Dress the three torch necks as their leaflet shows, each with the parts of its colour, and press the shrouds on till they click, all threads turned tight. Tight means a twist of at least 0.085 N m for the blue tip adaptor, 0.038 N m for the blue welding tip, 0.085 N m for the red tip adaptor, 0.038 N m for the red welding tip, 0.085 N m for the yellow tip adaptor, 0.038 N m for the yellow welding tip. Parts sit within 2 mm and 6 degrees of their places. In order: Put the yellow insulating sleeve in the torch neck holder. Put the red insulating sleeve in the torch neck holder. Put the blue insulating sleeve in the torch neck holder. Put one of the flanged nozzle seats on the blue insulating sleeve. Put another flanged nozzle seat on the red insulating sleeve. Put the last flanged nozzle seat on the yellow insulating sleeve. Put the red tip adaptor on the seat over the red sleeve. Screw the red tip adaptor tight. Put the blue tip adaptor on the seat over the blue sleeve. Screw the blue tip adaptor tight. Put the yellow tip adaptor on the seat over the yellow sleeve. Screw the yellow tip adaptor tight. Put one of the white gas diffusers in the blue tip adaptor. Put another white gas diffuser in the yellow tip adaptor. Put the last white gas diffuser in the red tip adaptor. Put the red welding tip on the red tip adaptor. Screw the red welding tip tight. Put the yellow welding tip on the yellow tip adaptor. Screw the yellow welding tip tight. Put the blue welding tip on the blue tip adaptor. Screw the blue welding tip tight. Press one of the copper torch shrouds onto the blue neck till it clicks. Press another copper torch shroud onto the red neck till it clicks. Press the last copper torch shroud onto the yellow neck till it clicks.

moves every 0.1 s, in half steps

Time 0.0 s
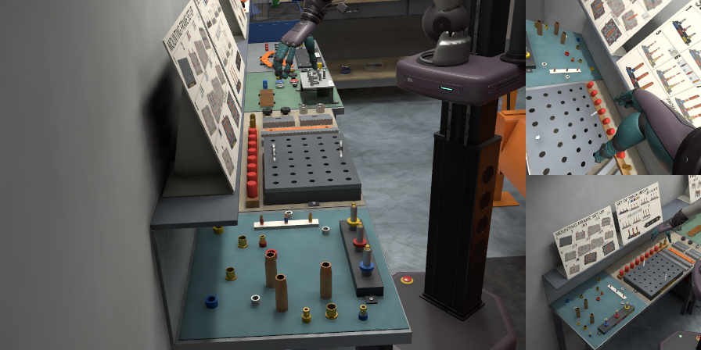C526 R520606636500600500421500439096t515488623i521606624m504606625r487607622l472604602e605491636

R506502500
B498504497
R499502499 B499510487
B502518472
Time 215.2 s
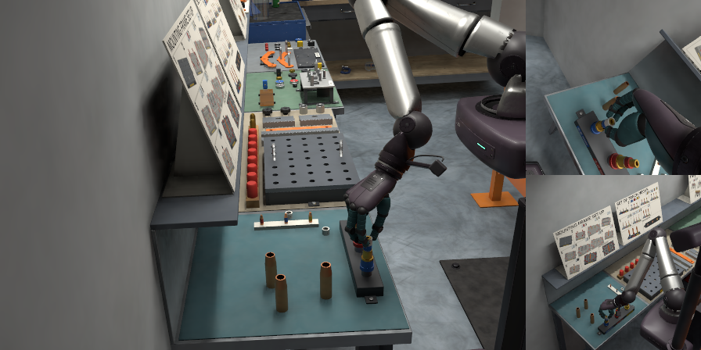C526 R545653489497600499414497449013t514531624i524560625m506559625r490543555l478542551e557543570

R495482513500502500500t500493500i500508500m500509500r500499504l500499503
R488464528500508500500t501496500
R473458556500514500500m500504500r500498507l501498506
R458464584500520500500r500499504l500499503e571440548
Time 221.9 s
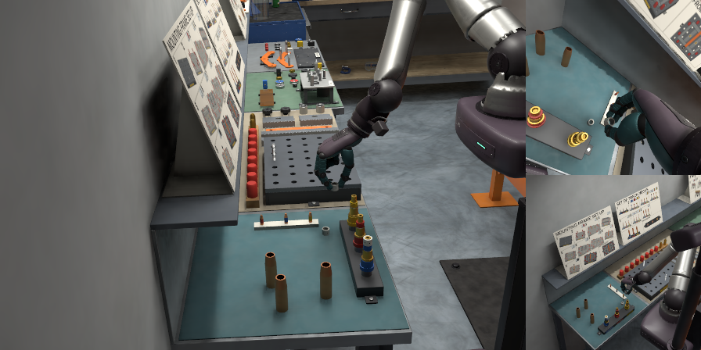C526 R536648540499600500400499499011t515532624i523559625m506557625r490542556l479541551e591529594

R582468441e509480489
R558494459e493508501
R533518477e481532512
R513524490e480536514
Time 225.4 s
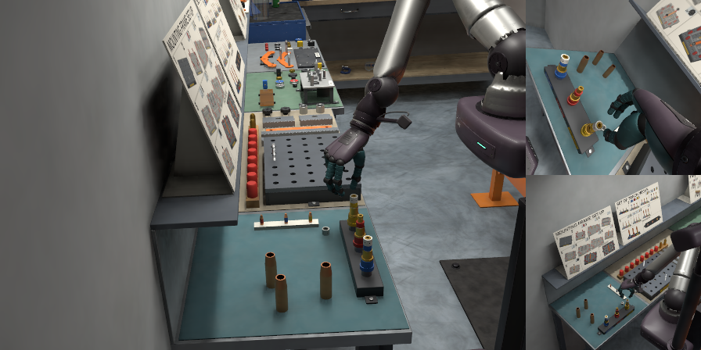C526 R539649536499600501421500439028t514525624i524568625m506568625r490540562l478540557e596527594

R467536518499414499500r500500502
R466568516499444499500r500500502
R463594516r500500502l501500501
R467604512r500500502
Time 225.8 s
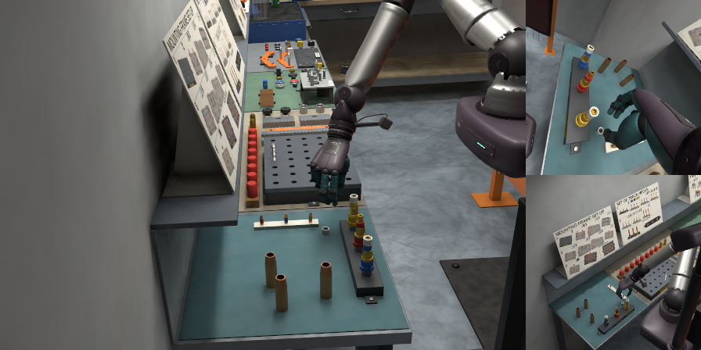C526 R533658539500600500450500413028t514525624i524568625m506568625r490540564l478539559e589538598

R473596509500498500500
R481576507r500500501
R490558504
R496534501
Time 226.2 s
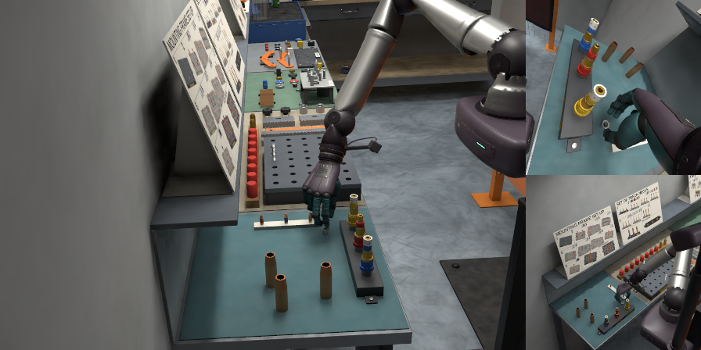C526 R529672540500600499451500413028t514525624i524568625m506568625r490540566l479540559e583552600

hold
hold
hold
R501510499
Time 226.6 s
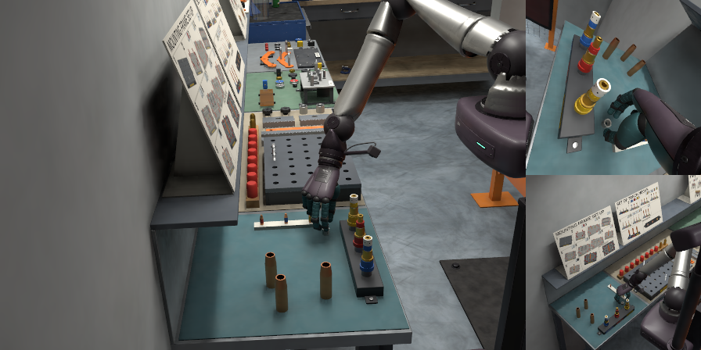C526 R529675540500600500451500413028t514525624i524568625m506568625r490540566l479540559e582554601

R503518497
R503524497
R503520497
R503512500
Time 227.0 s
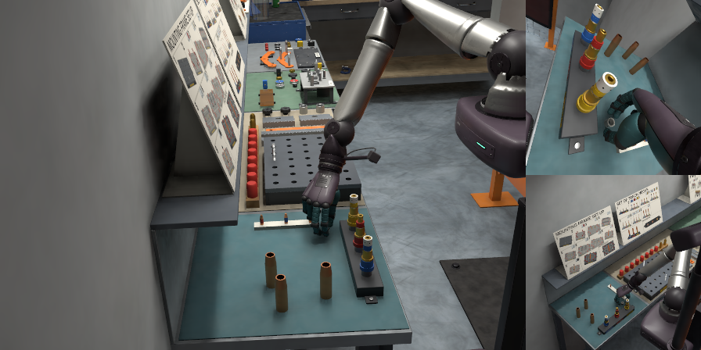C526 R529678540500600500451500413028t514525624i524568625m506568625r490540566l479540559e581557601

R503506500
hold
hold
hold
Rt501504500i500496500m500495500
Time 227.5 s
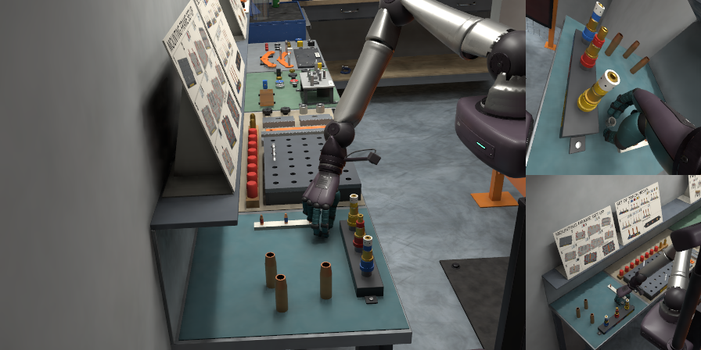C526 R529679540500600500451500413028t514525624i524568625m506568625r490540566l479540559e581558601

hold
Rm500495500
Rt500503500i500496500m500495499
Rt500503501i500496501m500495500
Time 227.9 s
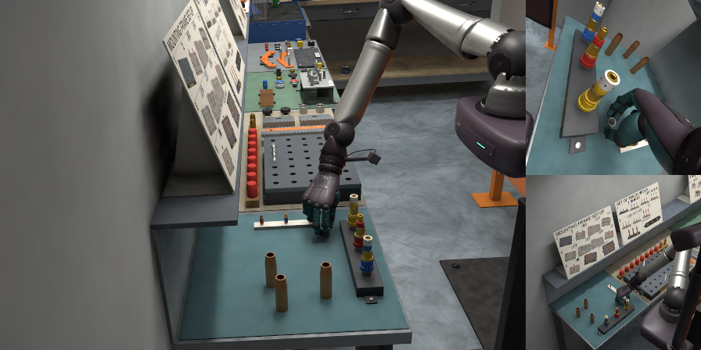C526 R529679540500600500451500413019t515529624i524563625m506563625r490540566l479540559e581558601

Ri500496500m500495500
Rt500504500i500495500m500495500
Rt500500499i500494500m500501500
Ri500495500
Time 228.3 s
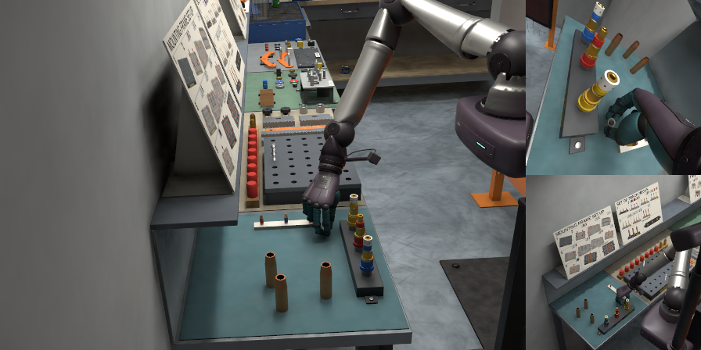C526 R529679540500600500451500413014t515530625i524558626m506560626r490540566l479540559e581558601

Rt500504499i500499499m500497499
Rt501511498i499498498m500494498r500500499l500500499
Rt501512498m500494498r500500497l500500497
R501494499t501512497i499496499m500494498
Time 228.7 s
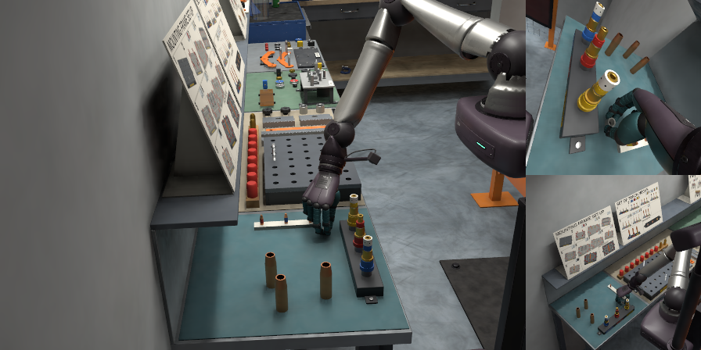C526 R529679540500600500451500413012t515532625i524558625m506559626r490540564l479540558e581558601

R501474499500506500500r500500497
R503446497500514500500i499495498r500500497l501501498
R504414496500524500500m499493497l501501498
R507392490500532500500r500500497l501501498
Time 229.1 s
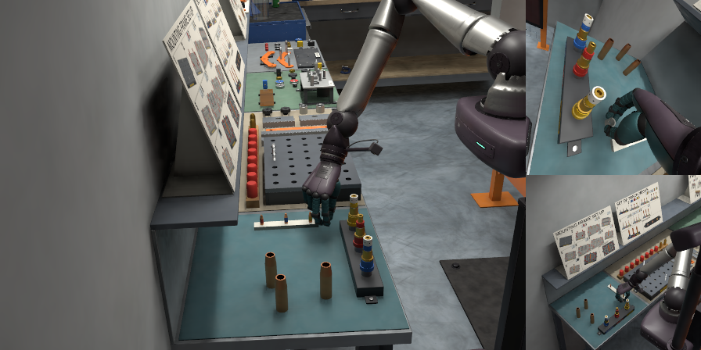C526 R529670540500600500443500418011t515532624i524558625m506559626r490540561l479540555e583551600

R516384474500536500500r500500497l500500498
R529390453500538500500
R543408429500536500500t501513496i499494498m500492496r500501497l500500498
R553428411500536500500t501514496l500501498
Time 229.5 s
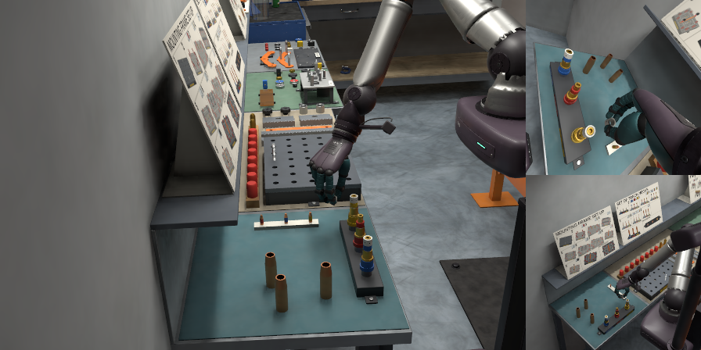C526 R534652532500600500427500432011t516533624i524557625m506559626r490541558l479541553e588532594

R559446402500536500500t501515495i499493498m500491496e480438439
R560458401500534500500r499501499l500501499e469454438
R556472411501528499500e460474447
R548486426501518499500r499502499e456492457
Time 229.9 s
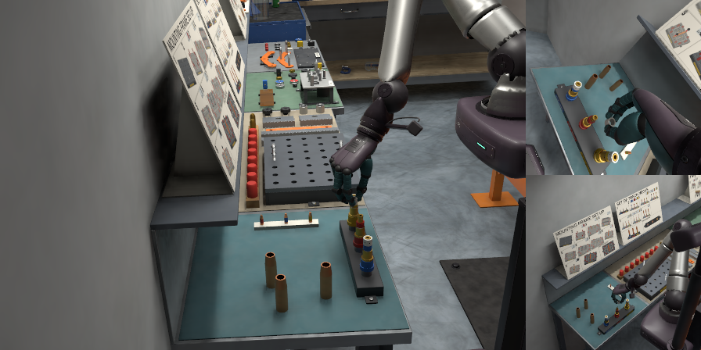C526 R543645516500600500415500447010t516533624i524557625m506559626r490542556l478542551e584523584

R532506453500510500500e457516481
R516522476e463534499
R507524493t500510497i498496498m500493497e474532508
Re487520507
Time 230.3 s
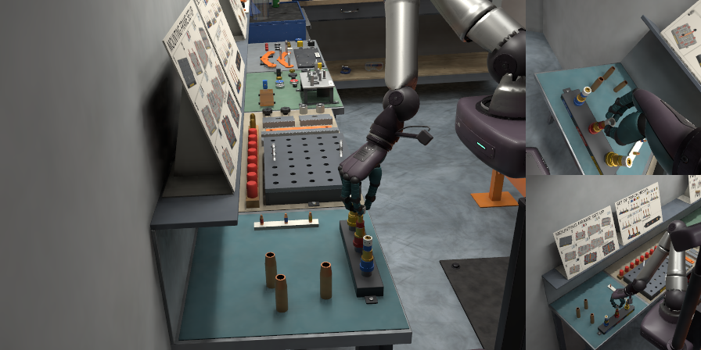C526 R545648511500600500414500449011t515532624i524557625m507559626r490543556l478542551e577527582

Ri499496499
hold
hold
hold
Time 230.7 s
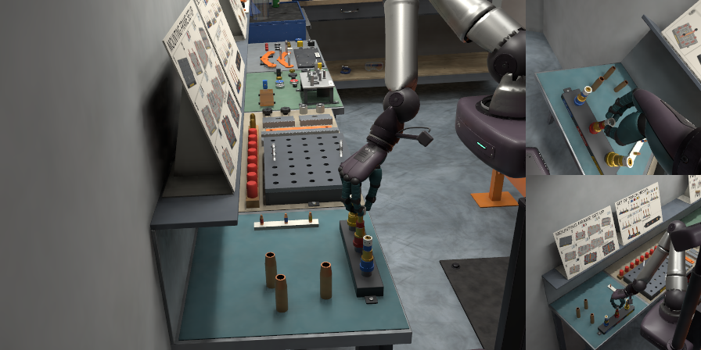C526 R545648511500600500414500449011t515532624i524557625m507559626r490543556l478542551e577528582

hold
R501498501
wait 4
R501500499501500501500
R499500499501500504500
hold
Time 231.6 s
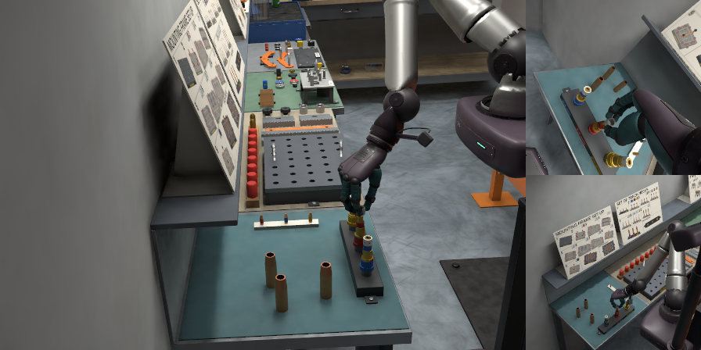C526 R545648511499600500414499449011t515532624i524557625m507559626r490543556l478542551e576528582

R501502499
R503506500
R503510500
R501512501
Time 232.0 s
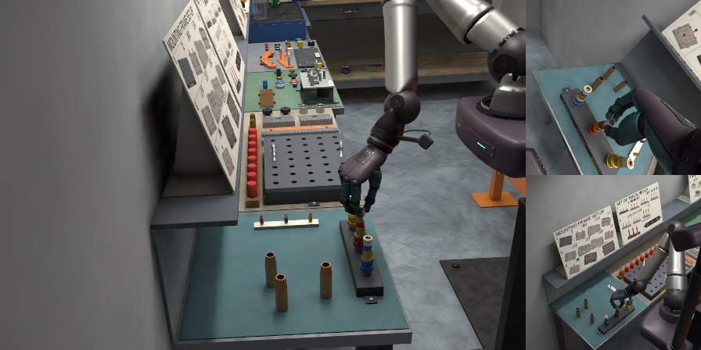C526 R545649511498600500414499449011t515532624i524557625m507559626r490543556l478542551e576529583

R503514500
R503514500
R503514500
R503514500
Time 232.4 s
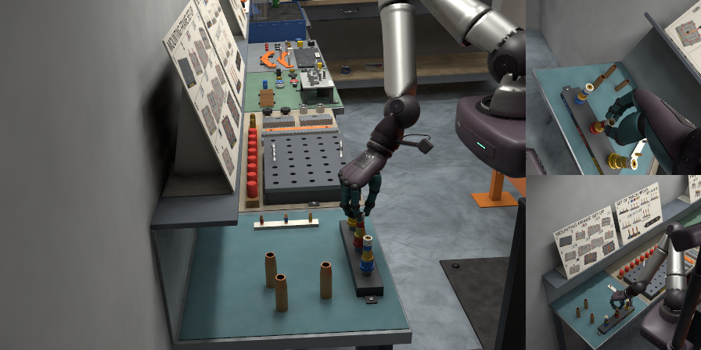C526 R545652511498600500414499449011t515532624i524557625m507559626r490543556l478542551e574532584

R503514500e494524511
R503510500
hold
Rt502512497i499495498m499492496
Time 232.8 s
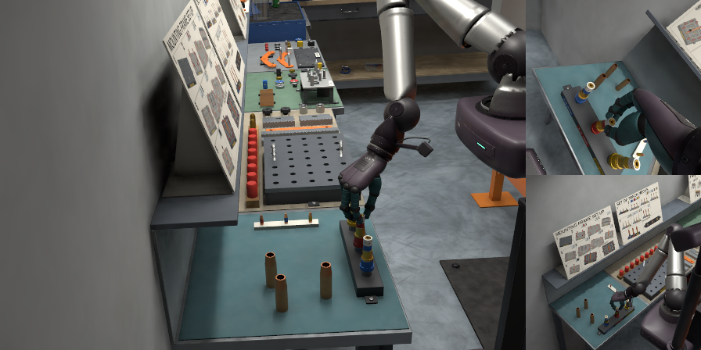C526 R545654511498600500414498449011t516532624i524557625m507558625r490543556l478542551e573535585

Rt502513496
Rt502515496i498494498m499491496
hold
Rt501509498i499497499m500495498
R501500501t500501500i500499500m500499500
Rt500498500i501501500m500502500
R501498501500498500500t500496500i501504500m500504500
R501492501t500492500i501511500m500509500r500499501l500499501
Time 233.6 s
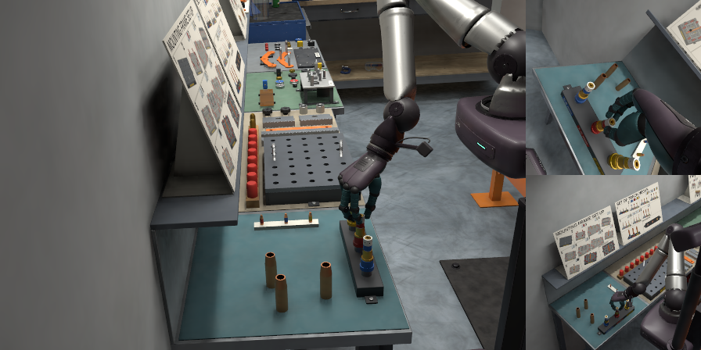C526 R545654511498600500414499449016t516529625i525560625m506561625r490543556l478542551e573535585

R499476501500500500500i500511500m500509500r500499502l500500503
R494460506t500497500i499507500m500505500r500498506l501498505
R484448512r500499504l500499503
R476448518i499499500r501498504l501497504
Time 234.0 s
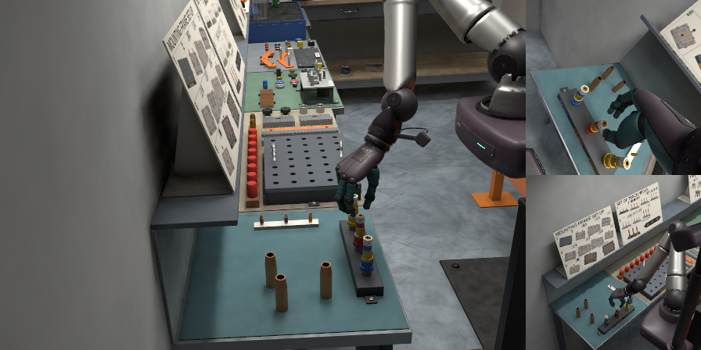C526 R543647512498600500414499449029t516525625i524569625m506568625r490541561l478540556e577528583

R471456522t499501500r501498503
R473468521r500499503l501499503
R483482514
Rr500500502
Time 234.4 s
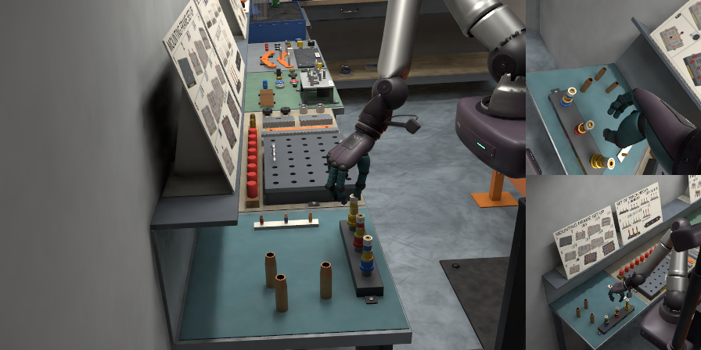C526 R539642515498600500414499449028t515525625i523568625m506568625r490539564l479539559e583520580

Rr500500502l500501501
hold
R503498500r500501501
hold
Rt500498500i500504501m500498499
Rt500488502i498515503m499486489
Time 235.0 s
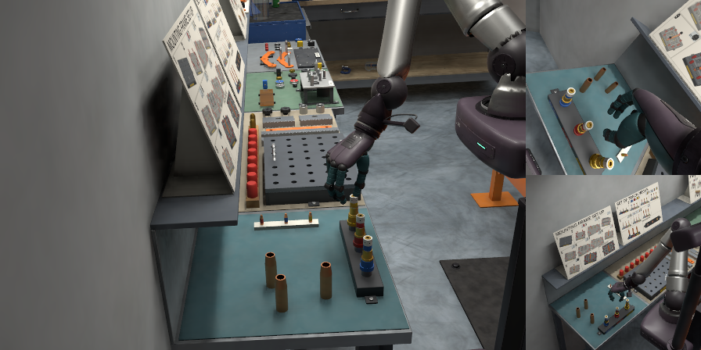C526 R539642516498600500414499449029t515524625i523570626m506567625r490540566l479539560e583519580

Rt500474501i495528501m499479473
Rt501470499i496528498m499481460
Rt500473496i494523495m501490463
Rm501496476
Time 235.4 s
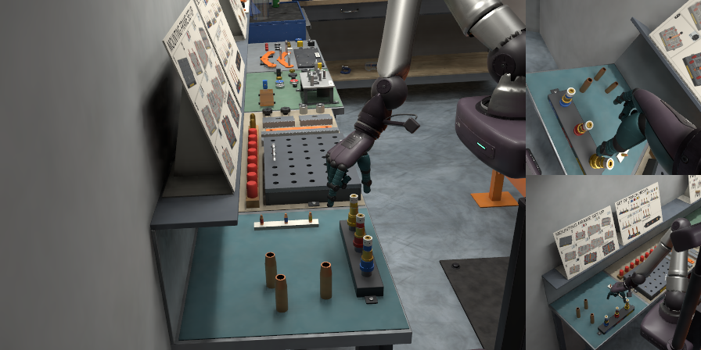C526 R539642516498600500414499449066t515492624i518602625m506545581r490540566l479539560e583519580

Rm500499490
Rm500499496
Ri499501500
hold
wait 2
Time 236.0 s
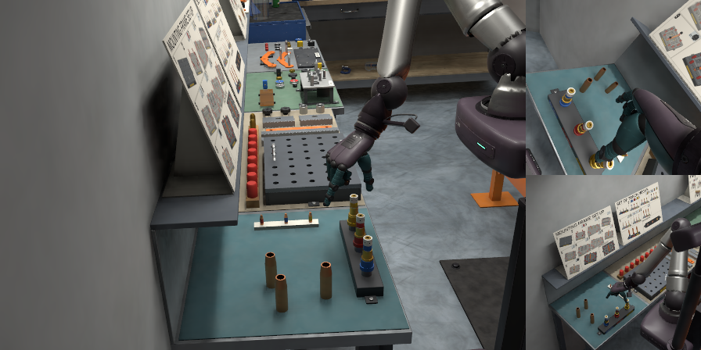C526 R539642516498600500414499449072t515487623i515606623m506543574r490540566l479539560e583520580

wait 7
R491496508500504500500t500511502i500490502
R478492515500508500500t500518502i500483502
R463496527500512500500t500517501i500484501
R453504534500516500500t500512500i500488500
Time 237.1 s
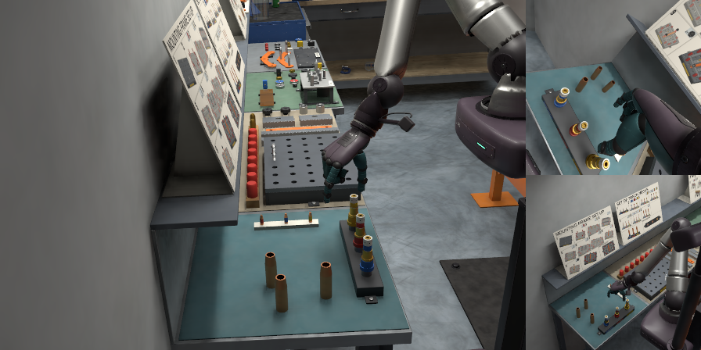C526 R536641518498600500412499452050t515503625i515591626m506543574r490540566l479539560e584518579

R442514541500518500500t500512500i500489500
R438520545500520500500t500515500i500488500
R437526547500520500500t500514500i500488500e476530512
R437530547500522500500t500510500i500488500
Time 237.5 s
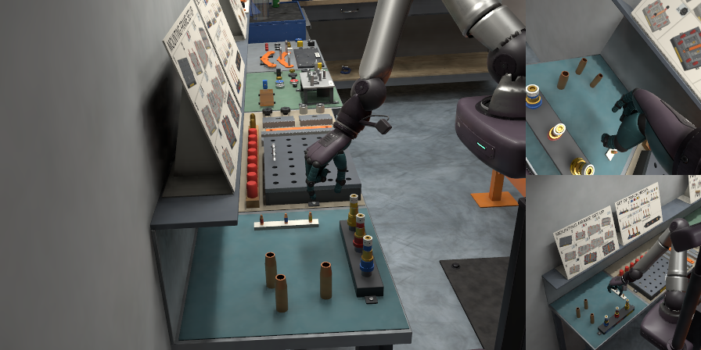C526 R527644524499600500408499460030t515516624i515579625m506543574r490540566l479539560e581521579

R438532545500522500500t501508500i500488500
R438532545500522500500t501508500i500495500
R438532545500520500500t500503500i500495500
R438532545500520500500t500504500
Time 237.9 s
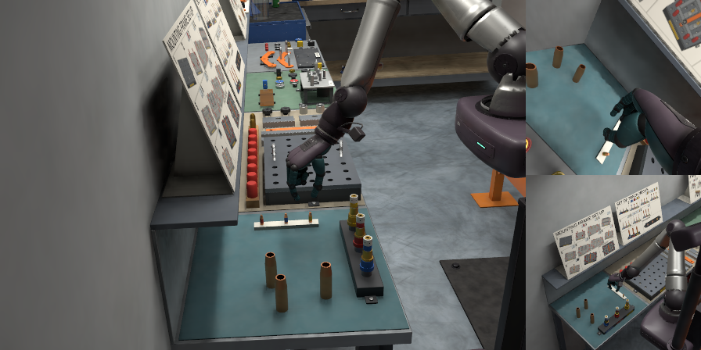C526 R515650533499600500404499473014t515527624i515568626m506543574r490540566l479539560e576527580

R437532547500522500500t500502499i500494499
R435532545500522500500t500502500i500498500
R435530545500522500500
R437530544500520500500
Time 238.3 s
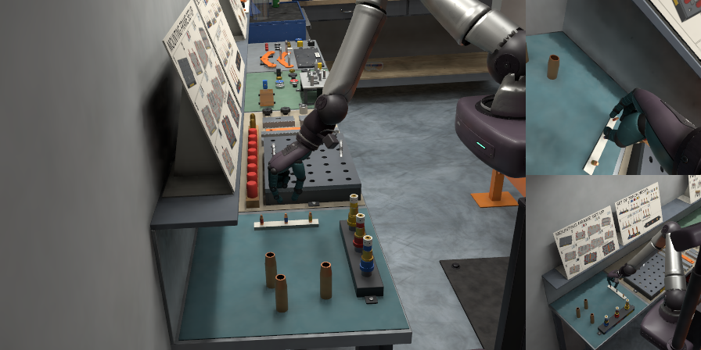C526 R504656541500600500401500486010t515529624i515564626m506543574r490540566l479539560e570532579

R440530544500520500500
R442532541500520500500e469534491
R450530537501516501500e472534491
R457530530501510501500e475534494
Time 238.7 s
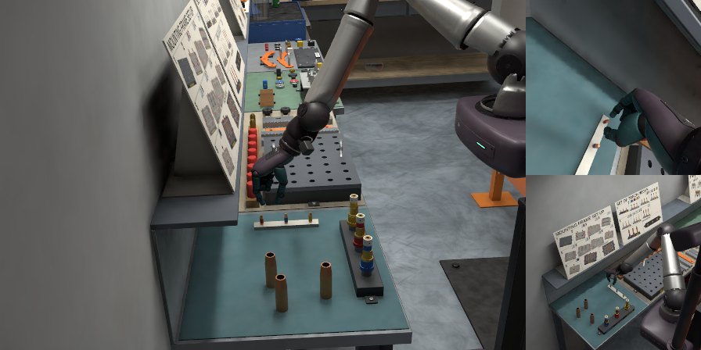C526 R494661548500600499400500497010t515529624i515565626m506543574r490540566l479539560e565537577

R470530523e479534498
R481532515500502500500e484534504
R491530508e490534510
R497524503e493528510
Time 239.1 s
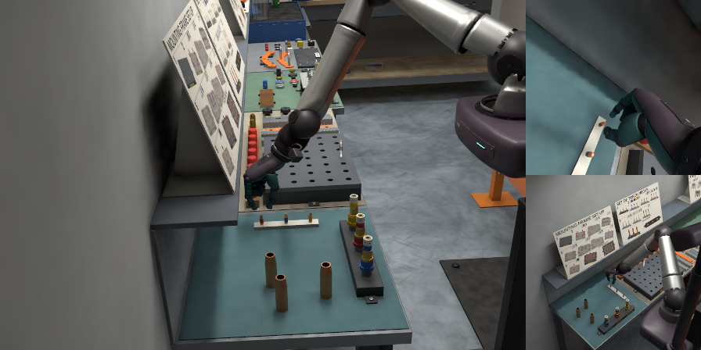C526 R489667551500600500400500499010t515529624i515565626m506543574r490540566l479539560e562542577

R500514500e496520507
Re497510503
hold
hold
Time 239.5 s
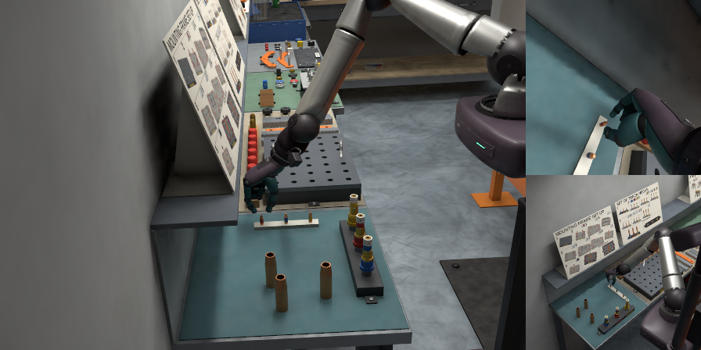C526 R489669551500600500400500499010t515529624i515565626m506543574r490540566l479539560e561544578

R503516500
R501534499
R501542499
R500538500
